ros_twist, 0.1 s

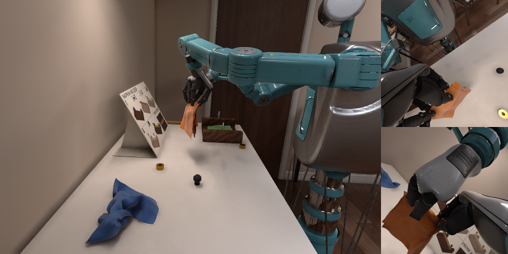R 590 71 241, 30 17 -94, 82 46 34, 0, tips 16 33 125, 24 46 124, 5 49 126. L 542 127 240, 29 17 -94, 82 47 34, 0, tips 16 -35 125, 22 -50 125, 3 -49 127. Base. Camera 276 1015 436, 29 -91 -30, -95 -32 4

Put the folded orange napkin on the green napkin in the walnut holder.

right_twist: {linear: {x: 0.000, y: 0.000, z: 0.000}, angular: {x: 0.00, y: 0.00, z: 0.00}}
right_gripper: {position: 0.000}
right_thumb: {thumb_x: 0.000, thumb_y: 0.000, thumb_z: 0.000}
right_index: {index_x: 0.000, index_y: 0.000, index_z: 0.000}
right_middle: {middle_x: 0.000, middle_y: 0.000, middle_z: 0.000}
left_twist: {linear: {x: 0.000, y: 0.000, z: 0.000}, angular: {x: 0.00, y: 0.00, z: 0.00}}
left_gripper: {position: 0.000}
left_thumb: {thumb_x: 0.000, thumb_y: 0.000, thumb_z: 0.000}
left_index: {index_x: 0.000, index_y: 0.000, index_z: 0.000}
left_middle: {middle_x: 0.000, middle_y: 0.000, middle_z: 0.000}
cmd_vel: {linear: {x: 0.071, y: -0.278}, angular: {z: -0.32}}
